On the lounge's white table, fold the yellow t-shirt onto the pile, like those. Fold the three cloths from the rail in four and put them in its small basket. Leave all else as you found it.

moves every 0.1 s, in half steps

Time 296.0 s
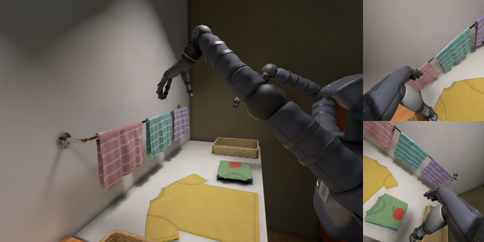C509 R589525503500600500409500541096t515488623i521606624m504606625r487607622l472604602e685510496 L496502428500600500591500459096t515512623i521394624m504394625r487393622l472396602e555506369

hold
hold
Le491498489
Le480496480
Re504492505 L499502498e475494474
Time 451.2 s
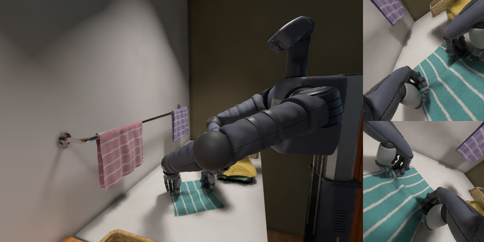C509 R529614451495600499447498585010t516538621i521561624m504565624r488563622l472564609e545547506 L493614444505600502507501400010t516462622i521438624m504436624r488438622l472436609e518532354

Rt501513496i499492498m500494499r500498500l500498500 Lt501490497i499507499m500505500r500503500l500503500
Rt501516494i499490497m500493499r500497500l500498500 L499504498t501488496i499507498m500505499
Rt501515493i499491497m500493498l500498500 Lt502484493i499510497m500506498r500502500l500502500
Rt502515493i500489496m500494498r500496500l500497500 Lt502484493i500511496m500506498r500503500l500503500
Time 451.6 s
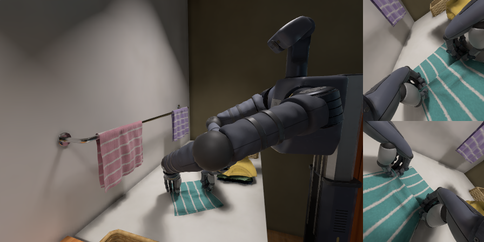C509 R529614451495600499447498585000t516545620i520558624m504559623r488561622l472562609e545547506 L493614444505600502507501400001t516456620i520441624m504440623r488440622l472438609e518532354

Rt502515493i500488496m500496499l500497500
Ri500487496r500497500 Lt502483493i500512496m500506499
Rt502515493m500496499r500497500l500498500 Lt502483492i499513496r500502500l500502500
R500502500t502516493i499486495l500498500 Li499514495m500507498
Ri499485494m500496499r500497499l500498500 Lt502482491i499515495r500502500l500502500
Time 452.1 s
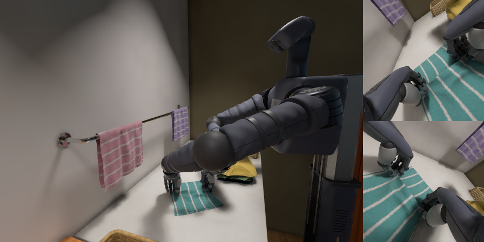C509 R529614451495600499447498585000t517547620i522559625m504557623r488557622l472558609e545547506 L493614444505600502507501400000t517456621i521441624m504442624r488444622l472442609e518532354

Rt502517492m500495499l500498500 Lt502481491m500507498r500502500
Ri498484494r500497499
Rl500498500 Li499516494m501507497r500502500l500501500
Rt502517491i498483494r500498500 Lt502480490m501508497l500502500
Rt502518491m501495498
hold
Ri500483493r500498500l501499500
Rt502517492i500483494 Lt502481491m500507497
R502498499t502515493i500484494m500496499 L498500496t502483492i500514495m500506497r500501500
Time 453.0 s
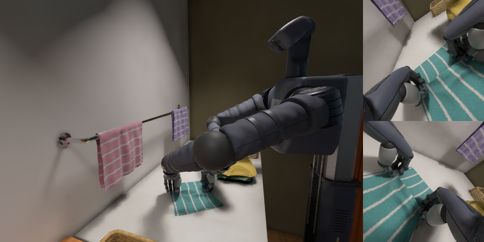C509 R529614451495600499447498585000t517546621i521558625m505555623r488553622l473555609e545547506 L493614444505600502507501400000t516456621i520441625m504443625r488446622l472445609e518531353

R502490499t501514494i499485495 L498494496t501485494i500513496
R501482502t501513494i498486495r500499500l500499500 L497484499t501486494m500506498
R501474502t501513495r500499500 L498474501i500512496
R503472501t501512495r500499500 L498468501t501486495r500501500l501501500
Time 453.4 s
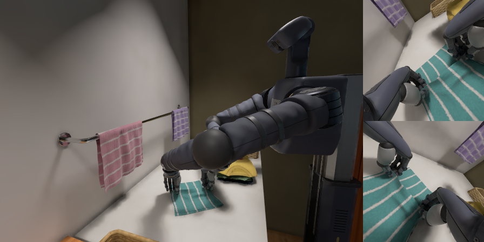C509 R529611451495600499447498585000t516546621i521558626m504554624r488552622l473554609e545546507 L493611443505600501507501400000t516457622i520442625m504443625r488447622l472445609e518530353

R502472499m500497499 L497470499
R500474500r500499500l500499500 L497472499t501486495
R500476500 L497476499i500513496r500501500l500501500
R503482501e494484501 L499482498
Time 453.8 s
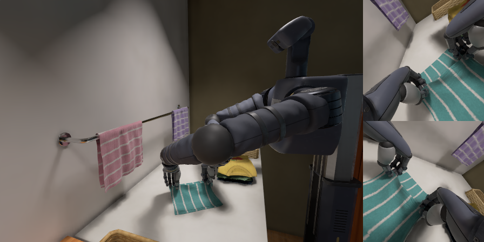C509 R529604451495600499447498585000t516546621i521558626m504554624r488551622l473553609e544543508 L492605443505600501507501400000t517457623i521442626m503443625r488448622l473446609e518526351

R503488501t501511495e493484499 L500488500
Lm501506497r500501500l500501500
Ri500487495 L498498501
hold
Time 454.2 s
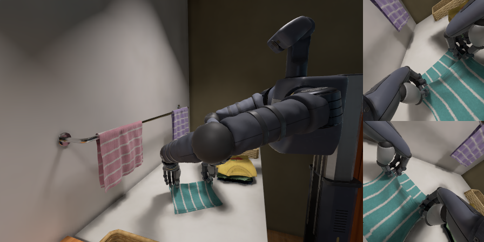C509 R529603451495600499447498585000t516546621i521558626m504554624r488551622l473553609e543542508 L492603443505600501507501400000t518457623i522442626m504443625r488449622l472447609e518526351

hold
hold
R502488499e496488500 L500490500
R500476500500498500500e489474500 L500476500500498500500
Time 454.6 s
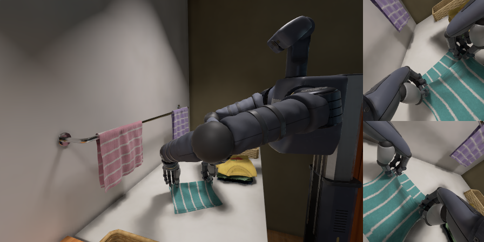C509 R529602451495600499447498585000t517546622i522558626m504554624r488551622l473553609e543541507 L492602443505600501507501400000t518457623i522442626m504443625r488449622l472447609e518525351

R499462503e486460502 L498462501
R502454504500498500500e485452505 L497454499500496500500
R500448504500496500500e486448504 L497446499
R500448504e488450508 L497448499500496500500
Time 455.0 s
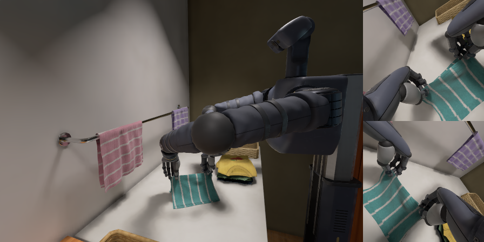C509 R529592452495600499445498583000t517546622i522558626m504554624r488551622l473553609e540532508 L492592443505600502509501400000t518457623i522442626m504443625r488449622l472447609e517520349

R499448507499494498500e492448510 L498448501500494500500
R500448509499492498500e493442514 L498448501500492500500
R498450514500488500500e496432515 L500448500500488500500
R498452519502484499500e499424518 L501452502500484500500
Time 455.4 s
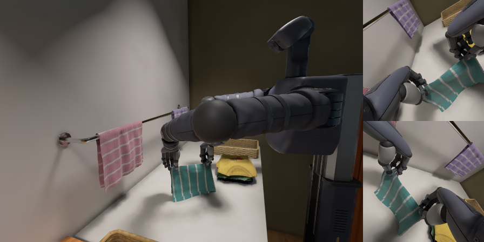C509 R528581454495600498439498579000t517546622i522558626m504554624r488551622l473553609e538519511 L492581443505600502517501401000t518457623i522442626m504443625r488449622l472447609e518513347

R497454523502484499500e505424526 L502454504500482500500e501478497
R496454526500484500500e512436536 L503454503500484500500e503460497
R494456529500482500500e518438540 L503456503500484500500
R493458532500482500500e523434542 L502458505500482500500
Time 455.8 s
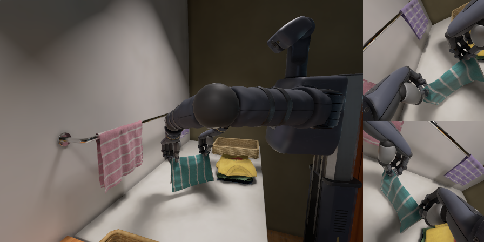C509 R527571460495600498429498571000t517546621i522558626m504554624r488551622l473553609e541504518 L492572444504600503529501404000t518457623i522442626m504443625r488449622l472447609e519505346

R492462536500480500500e530442548 L503464507499478498500
R491464537500478500500 L503464507500476500500
R490468540500476500500 L502466510500476500500
R488472541500474500500 L504472514498476501500
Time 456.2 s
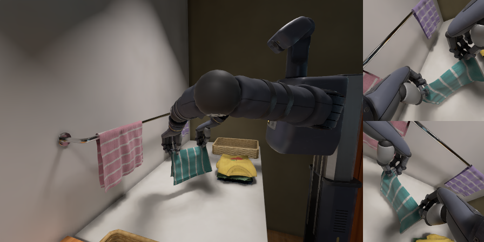C509 R524563468496600497417498556000t517546621i522558626m504554624r488551622l473553609e550494533 L493564446504600503547501412000t517457623i522442626m504443625r488449622l472447609e519497347

R486478542500476500500 L504478514498476501500
R486482537500478500500 L503484512500478500500
R489490529500484500500 L502488510500484500500
R491494519500490500500e524506529 L501494506500490500500
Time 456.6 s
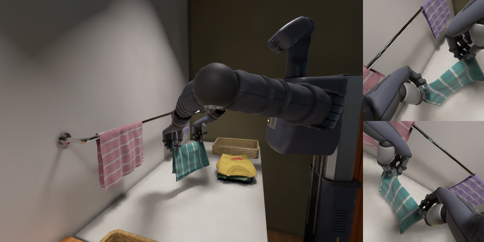C509 R522561474496600496411498546000t517546621i522558626m504554624r488551622l473553609e557493541 L494561449503600504557501418000t517457623i522442626m504443625r488449622l472447609e519495349

R496498511500494500500e513514518 L499498503500494500500
R497500503e504510509
Re500502500
hold
